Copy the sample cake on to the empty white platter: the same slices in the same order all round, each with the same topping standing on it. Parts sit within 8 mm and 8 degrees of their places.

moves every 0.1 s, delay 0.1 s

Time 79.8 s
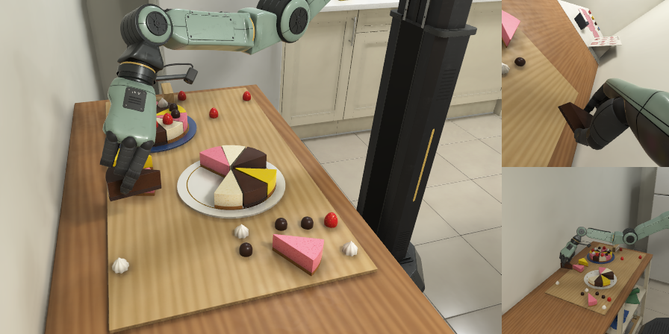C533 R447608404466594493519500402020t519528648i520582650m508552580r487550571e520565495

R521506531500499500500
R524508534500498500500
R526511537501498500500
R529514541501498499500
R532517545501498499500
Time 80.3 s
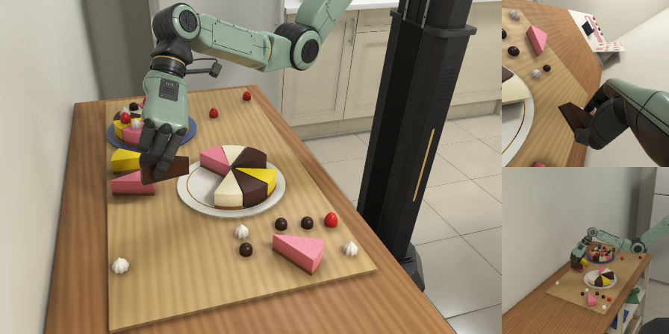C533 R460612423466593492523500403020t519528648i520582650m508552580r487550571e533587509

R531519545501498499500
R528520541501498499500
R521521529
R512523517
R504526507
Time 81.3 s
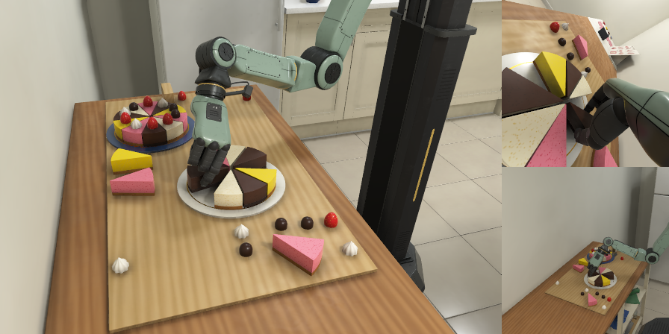C533 R475635444467594491525500403020t519528648i520582650m508552580r487550571e549602525

Rt501504500i500496499
hold
R500500501t501503500
R500501501t500501500i500499500
R500501500t500500499i500501500
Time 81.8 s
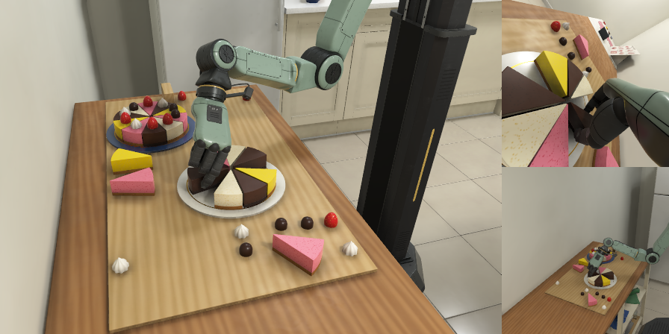C533 R475635444467594491525500403020t520528649i520582650m508552580r487550571e549602525

Rt500499500
Rt500499500i500501500
R500499500t500498500i500501500
R500496500t500497500i500503500
R500486500t500493500i500508500m500500502r500499502
R499476501t500492500i500509500m500499504r500499505
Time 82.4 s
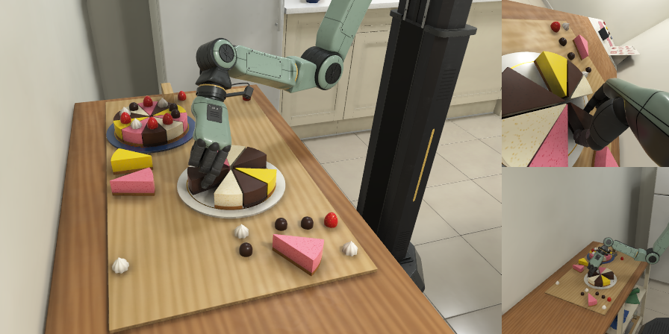C533 R475632444467594491525500403026t520524648i520586650m508552581r487550571e548601525

R493473503500501499500t500494500m500500507r500499506
R485475506501502497500t500498500m500500506r500499506
R470480512502505494500m500501505r500499504
R456486518502508491500
R447492522501510489500r500500501
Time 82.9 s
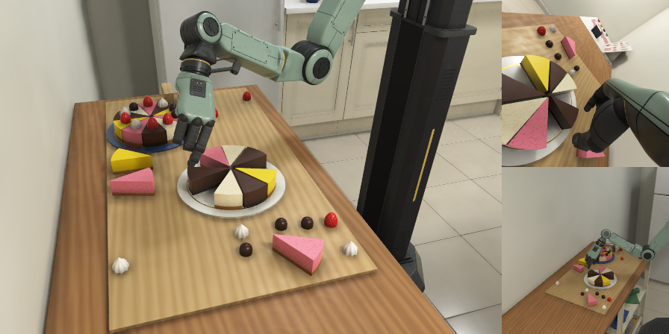C533 R462620449474596495518500402035t520519648i520593650m508552589r487548579e536594522

R444497524501511488500
R449500522501510490500r500500501
R455503520501508492500
R461506517500507493500
R466508514500507494500
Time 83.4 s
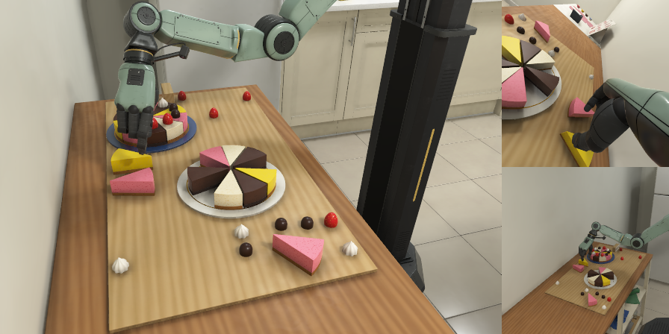C533 R437621461493600500501500400035t520519648i520593650m508553589r487548580e514577523

R471510512500506495500
R480512508500504497500
R488512505500502499500
R495508502500501500500
hold
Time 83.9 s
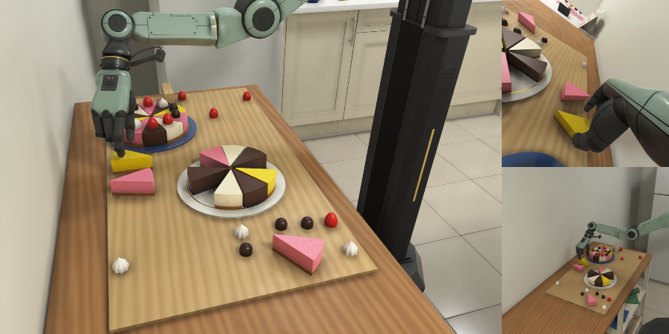C533 R427627465501600500494500400035t520519648i520593650m508553589r487548580e504566523

hold
R500510500t500501500i500499500
R499520499t500505500i500495500
R499520499
R499515500i500495500
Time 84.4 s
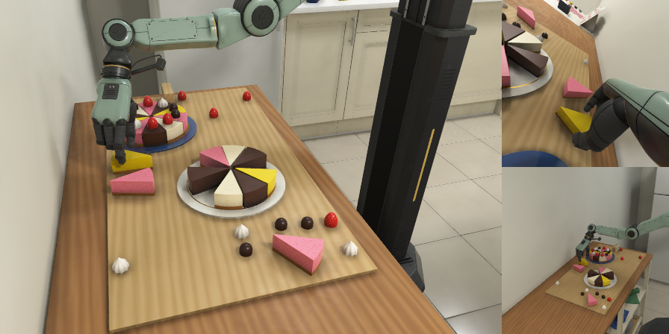C533 R427633465500600500494500400030t520522648i520590650m508553589r487548580e504565523

R500510501t500504500i500495500
R500505500
R500502500t500503500i499500500
Rt499503500
Rt500504500
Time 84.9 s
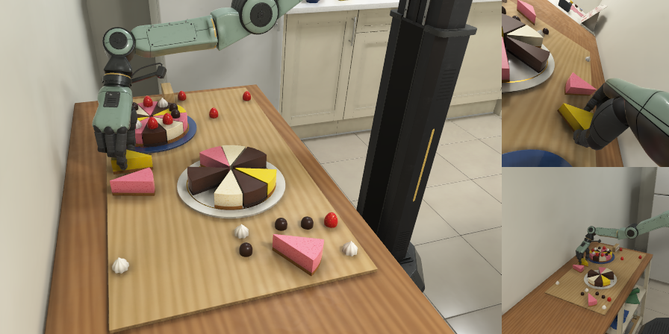C533 R427636465500600500494500400025t520526649i520587650m508553589r487548580e503564523

Rt499500500i500499500
Rt500503499i500494499m500500498r500500498
Ri501494499m500500496r500500496
Rt501504499i501494499
R500500500m500500496r500500496
Rm500500496r500500497
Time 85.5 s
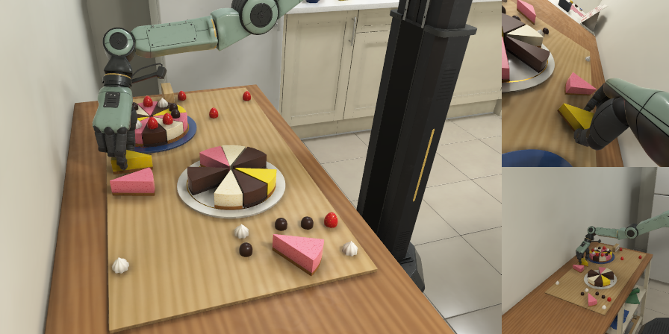C533 R427636465500600500494500400022t520527648i520585650m508553585r487548576e503564523

Rt500504500m500500496r500500497
R500496500m500500497r500501497
R500492500
R500487500
R501484500
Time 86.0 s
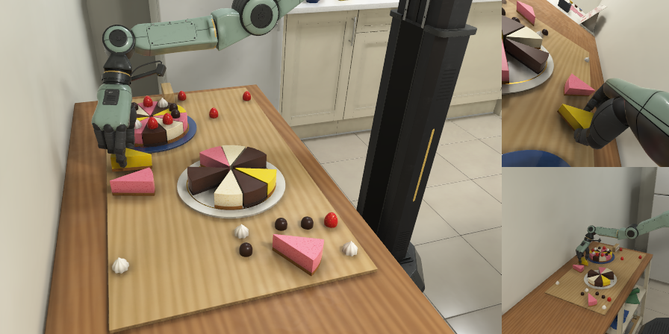C533 R427633465500600500494500400022t520528649i520584650m508553581r487549572e504565523

R501482500
R500484500
R500491500500500500500
R500497500
hold
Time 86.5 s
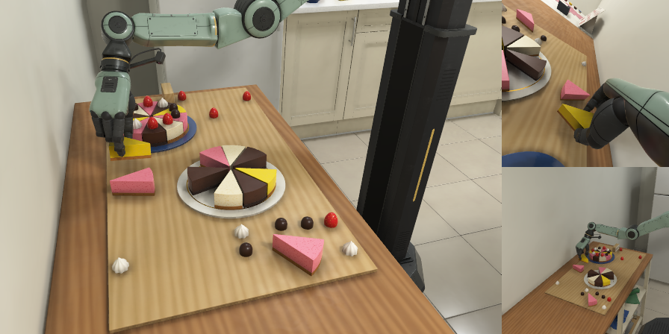C533 R427627465499600500494500400021t520528649i520584650m508553581r487549572e505566523

Rt500504499m500500499r499501499
R501498500
R505494499500502500500
R512490498500503500500
R521490497500504500500
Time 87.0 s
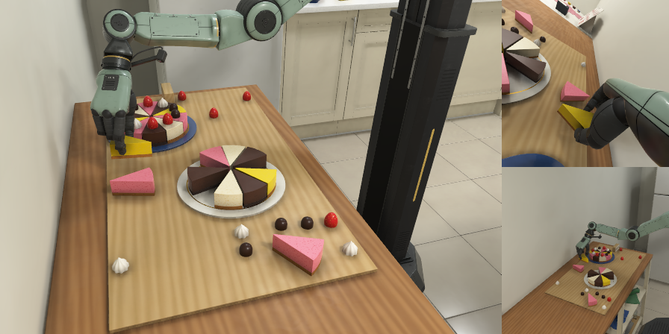C533 R429625464499600500492500400020t520529648i520584650m508553580r486550571e508571524

R527492495500506500500
R531496494500507499500
R535499494500508499500
R537501494500508500500
R541504493500509499500
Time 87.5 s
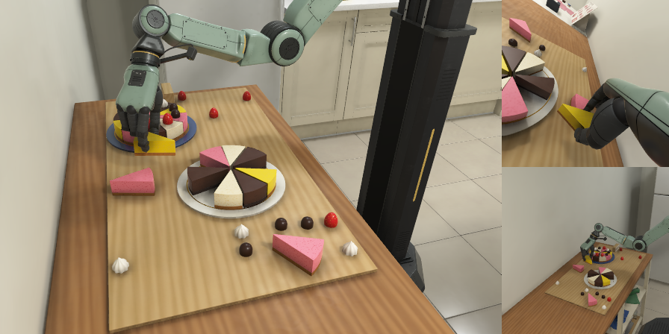C533 R447623461499600500478499402020t520529648i520584650m508553580r486550571e525588525

R547510492500510499500
R541517493500509499500
R524521495500505499500
R509521498500502500500
R502518500
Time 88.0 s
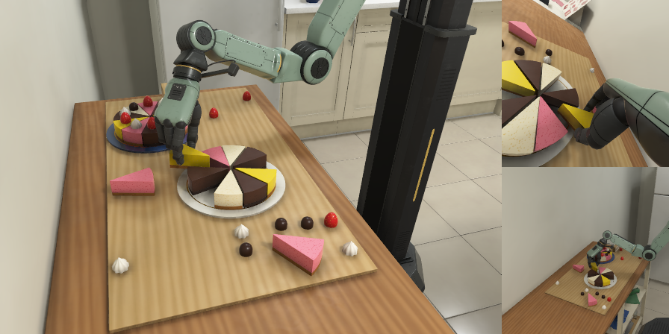C533 R464632459499600500465499406020t519529648i520584650m508553580r486550571e542599528

R500511500500500499500
R500504500
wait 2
R500501500t501502500i500498500
Rt500499500i499500500
R500501500i500501500
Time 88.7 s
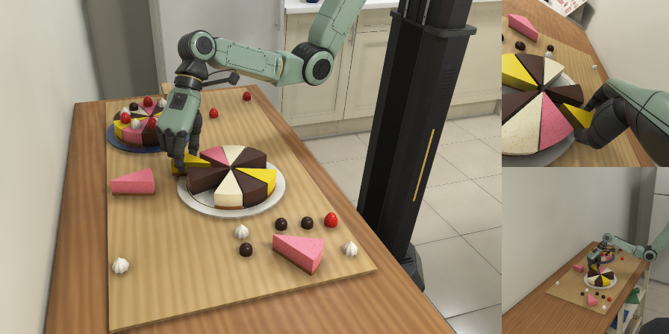C533 R464635459500600500465500406020t520529648i520584650m508553580r486550571e542600528

Rt500499500i500501500
R500499500t500499500i501501500
R500495500t500498500i500502500
R500484500t500495500i500505500m500500501
R499474502t500492500i500507500m500500505r500499504
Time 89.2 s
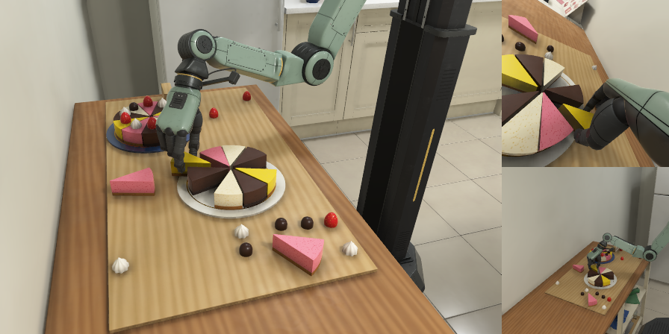C533 R464632458500600500465500406025t519526648i520587650m508553580r486550571e542599528

R493478510i500506500m500500507r500499506
R486489520m500500507r500499506
R480500527i499502500m500500505r501499505
R479509529
R485519521t500499500
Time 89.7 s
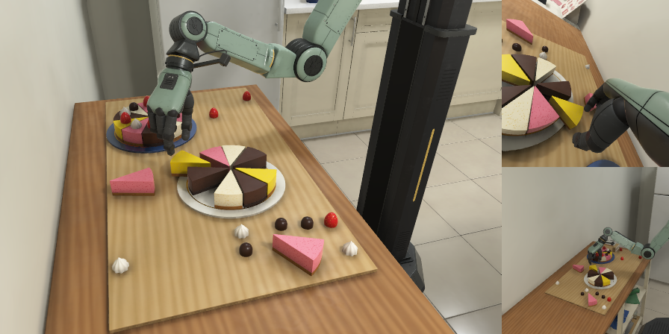C533 R456628469500600499465500406034t519519648i519593650m508553589r487548578e537598531

R494525511r500500501
R506518501
R515506495
R518499493
R518499493
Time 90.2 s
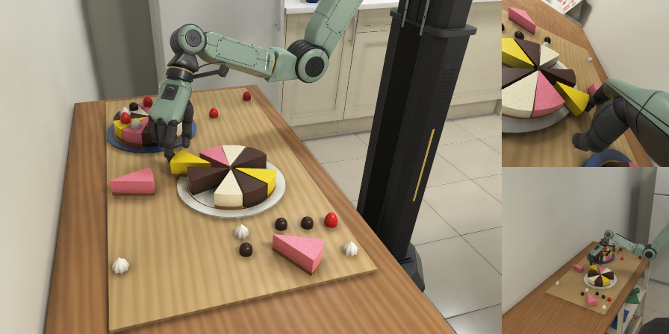C533 R459634470500600500465500406035t519519648i519594650m508553589r487548579e541600533

R516500494
R514501495
R512501496
R510500496
R506500498
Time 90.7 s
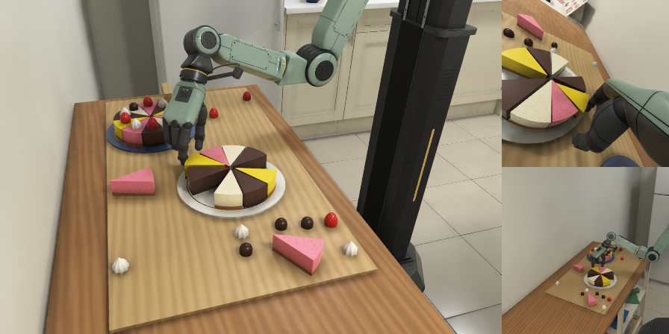C533 R466634468500600500465500406035t519519648i519594650m508553589r487548579e547603533

R502500499
Ri501500500
R500500500
hold
R497498501
R494495502
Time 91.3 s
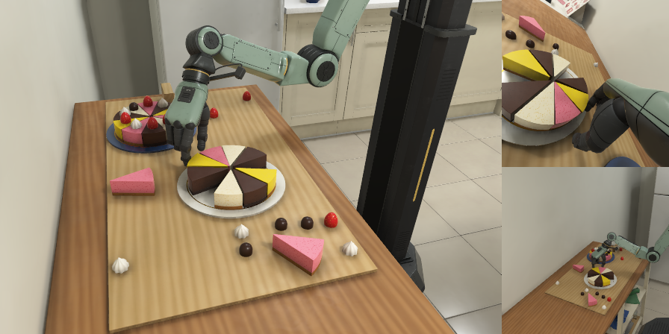C533 R467634468500600500465500406035t519519648i520594650m508553589r487548579e546603533

R495487501
R496480498501498501500i499500500
R489478489501492503500
R480481479501485504500
R473487473501481504500
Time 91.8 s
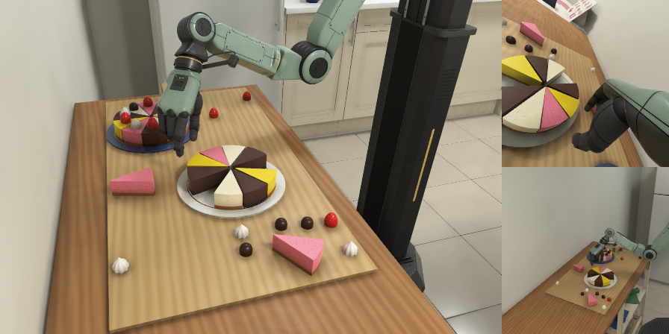C533 R461625463496600501477500403035t519519648i519594650m508553589r487548579e537597528

R469491470501479505500
R470495472500479506500
R474498475499481506500
R477501478499483505500
R480504481499486505500
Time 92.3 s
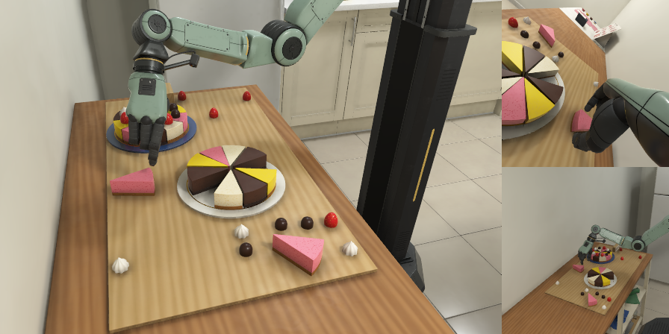C533 R445623448487599499515500401035t519519648i519594650m508553589r487548579e518579517

R482506484499488504500
R486509488499491503500
R491509492499494502500
R496508496499497502500
hold
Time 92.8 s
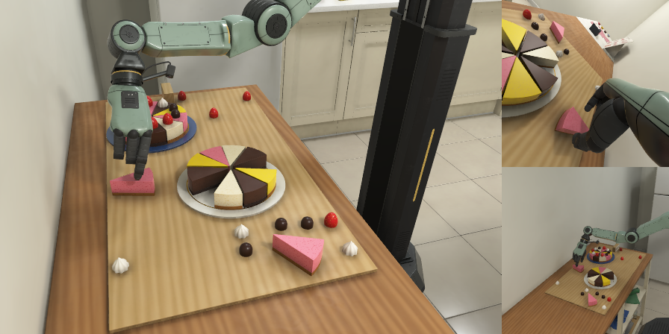C533 R438627442483598495530500404035t519519648i519594650m508553589r487548579e510567512

hold
R500500501500500500500
hold
Ri500499500
R500507500t500504500i500496500
R500517499t500505500i500495500
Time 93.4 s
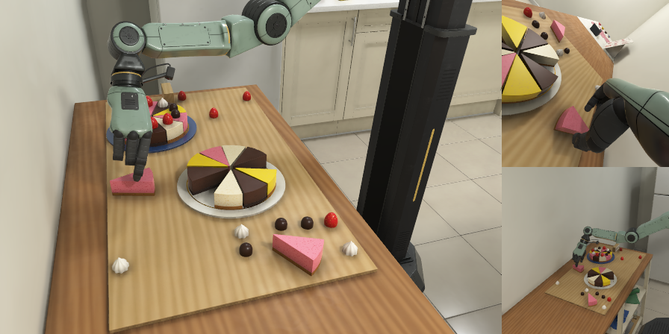C533 R438627442483598495530500405035t519519648i519594650m508553589r487548579e510567512

R499520499i500495500
R499516500t500504500i500495500
R500510500i500495500
R500506500t500503500i501495500
R500503500t500503500i501495500
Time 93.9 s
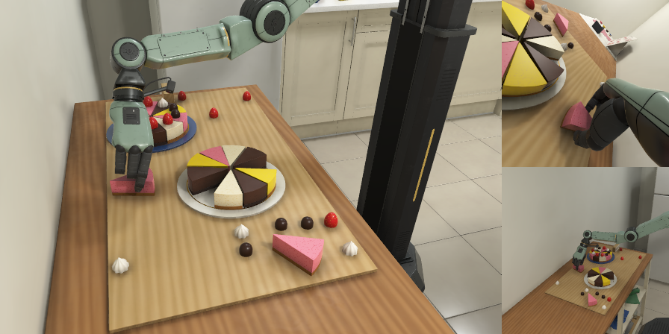C533 R438636442483598495530500405026t520525648i519586650m508552589r487548579e509565512

Rt500503500i500501500
Rt500503500
Rt500501500i500498500
Rt500503499i500493499m500500498r500500498
Rm500500496r500500496
Ri500495500
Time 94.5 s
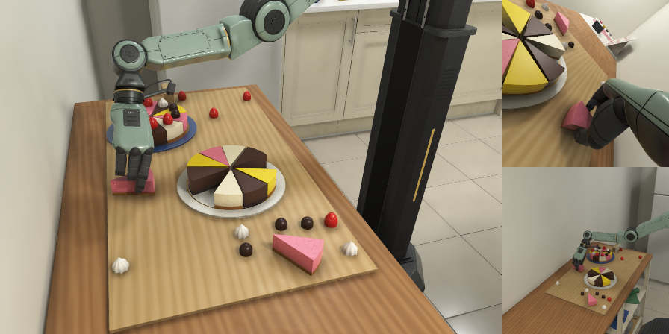C533 R438636442483598495530500405022t520527648i520584650m508553588r487549578e509565512

Rt500503500i500497500m500500496r500500496
Rm500500497r500501497
Rt500504500i500497499
R500498500t500505499i500496499
R500494500
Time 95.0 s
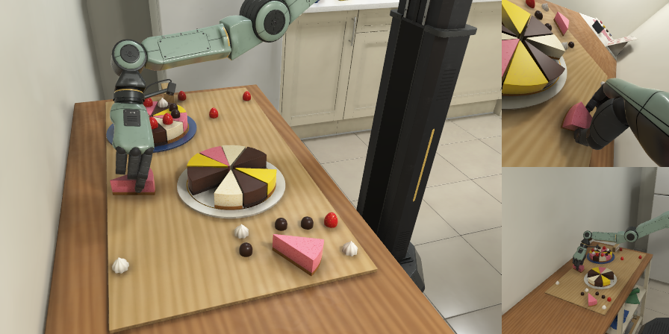C533 R438636442483598495530500405021t520528648i520583650m508553583r487549573e509566512

R500488500
R500484500t500504500m500500499
R500482500i501495499r500500499
R501483500t500505500m500500498
R500489500
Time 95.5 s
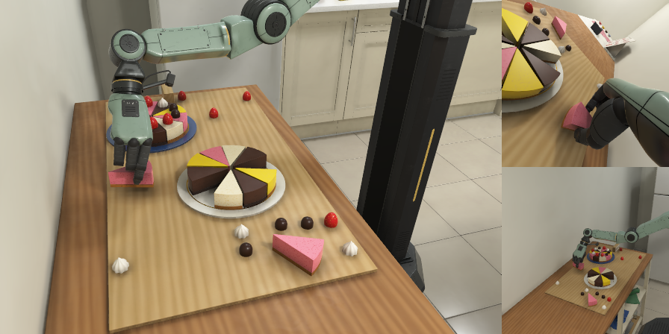C533 R438630442483598495530500405020t520528649i520582650m508553582r487550573e510567512

R500496500r500501499
Ri500495499
hold
hold
R504495501
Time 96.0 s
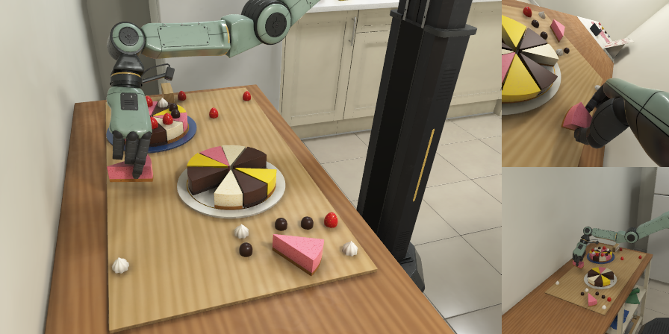C533 R438627442483598495530500405019t520529649i520582650m508553581r487550572e510567512

R510488502
R518485503
R525483504
R530484505500501499500
R534485506
